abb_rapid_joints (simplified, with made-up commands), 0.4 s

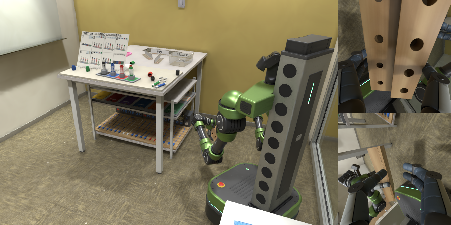R joints 42 7 106 95 -103 116, 486 -303 417, 33 69 -65, -34 -55 -76, 35, tips 0 -26 145, 12 26 146, -12 25 146. L joints -25 20 90 74 -93 110, 467 -161 382, -21 -53 -82, -30 -77 57, 104, tips 0 61 147, 12 -61 147, -12 -61 147. Torso joints 40. Base. Camera -673 1224 1437, 70 -55 -45, -61 -79 2
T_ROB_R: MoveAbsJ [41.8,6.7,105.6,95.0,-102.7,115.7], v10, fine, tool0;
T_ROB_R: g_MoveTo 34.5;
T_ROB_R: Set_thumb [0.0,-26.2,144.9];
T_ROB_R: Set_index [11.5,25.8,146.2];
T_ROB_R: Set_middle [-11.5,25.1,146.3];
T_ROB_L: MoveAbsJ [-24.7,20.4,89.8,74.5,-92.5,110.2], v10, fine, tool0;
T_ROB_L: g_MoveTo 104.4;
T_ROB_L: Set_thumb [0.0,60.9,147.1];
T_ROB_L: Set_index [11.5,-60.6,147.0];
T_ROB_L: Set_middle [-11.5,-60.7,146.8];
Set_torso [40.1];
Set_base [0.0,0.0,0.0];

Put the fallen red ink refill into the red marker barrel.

T_ROB_R: MoveAbsJ [47.2,8.9,94.7,83.3,-96.7,107.2], v300, fine, tool0;
T_ROB_R: g_MoveTo 27.4;
T_ROB_R: Set_thumb [0.0,-24.1,145.9];
T_ROB_R: Set_index [11.5,23.1,146.9];
T_ROB_R: Set_middle [-11.5,23.4,147.0];
T_ROB_L: MoveAbsJ [-28.6,22.7,98.3,56.6,-101.8,119.1], v200, fine, tool0;
T_ROB_L: g_MoveTo 89.7;
T_ROB_L: Set_thumb [0.0,26.0,148.1];
T_ROB_L: Set_index [11.5,-22.5,146.0];
T_ROB_L: Set_middle [-11.5,-22.1,145.8];
Set_base [0.1,-0.1,0.0];
